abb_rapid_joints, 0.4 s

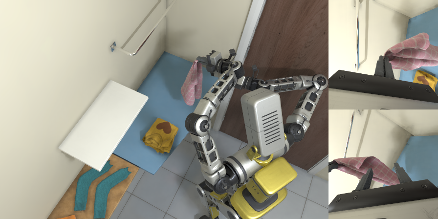R joints 116 67 -99 136 36 -45 -53, 477 -136 322, 89 43 -18, 14 -61 -78, 60. L joints 140 3 -98 74 74 -91 -12, 528 3 480, 88 23 -42, -41 -8 -91, 2. Torso joints 326. Base. Camera -145 624 1554, 43 -27 -86, -53 -85 0
T_ROB_R: MoveAbsJ [116.3,66.7,-99.0,136.3,35.8,-45.2,-52.7], vmax, fine, tool0;
T_ROB_R: g_MoveTo 60.2;
T_ROB_L: MoveAbsJ [139.9,3.1,-97.8,74.2,74.3,-90.7,-11.6], vmax, fine, tool0;
T_ROB_L: g_MoveTo 2.0;
Set_torso [326.1];
Set_base [0.0,0.0,0.0];

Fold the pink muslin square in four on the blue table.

T_ROB_R: MoveAbsJ [116.4,66.6,-98.9,136.2,35.9,-45.2,-52.7], vmax, fine, tool0;
T_ROB_L: MoveAbsJ [139.9,3.1,-97.8,74.3,74.2,-90.6,-11.6], vmax, fine, tool0;
T_ROB_L: g_MoveTo 0.0;
Set_base [-0.1,0.1,0.0];
